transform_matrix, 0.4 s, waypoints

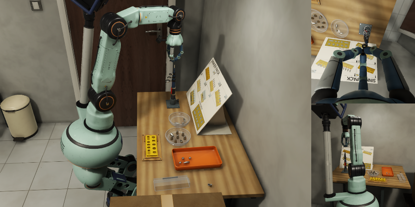R 396 71 320, 0 0 -100, 64 77 -1, 7, tips 0 -12 146, 10 6 146, -10 6 146. Base. Camera -214 -1216 987, 30 77 -56, 93 -36 0
matrix: -0.767 0.642 -0.005 0.396 0.642 0.767 -0.004 0.071 0.001 -0.006 -1.000 0.320; gripper: 0.007; thumb: 0.000 -0.012 0.146; index: 0.010 0.006 0.146; middle: -0.010 0.006 0.146
base: 0.000 0.000 0.000

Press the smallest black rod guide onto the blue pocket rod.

matrix: -0.815 0.580 -0.001 0.409 0.580 0.815 0.004 0.083 0.003 0.002 -1.000 0.300; gripper: 0.000; thumb: 0.000 -0.003 0.142; index: -0.001 -0.001 0.139; middle: 0.000 0.000 0.140
